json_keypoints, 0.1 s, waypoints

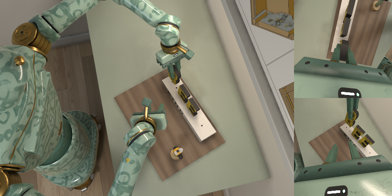R 559 52 182, 19 69 -70, 96 4 29, 36. L 628 207 146, 19 -36 -92, -81 -58 6, 17. Base. Camera 568 -231 1090, -4 33 -94, 100 6 -2
{"right": {"points": [537.2, -31.1, 266.4, 532.8, 50.7, 174.4, 586.1, 52.8, 190.6]}, "left": {"points": [605.5, 250.0, 255.7, 612.6, 196.4, 147.0, 642.9, 217.8, 144.8]}, "base": [0.0, 0.0, 0.000]}

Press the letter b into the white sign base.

{"right": {"points": [542.5, -42.1, 265.7, 538.9, 27.2, 163.9, 589.1, 38.8, 185.4]}, "left": {"points": [608.5, 245.4, 231.3, 621.8, 195.4, 122.1, 645.3, 211.3, 121.4]}, "base": [0.0, 0.4, 0.000]}
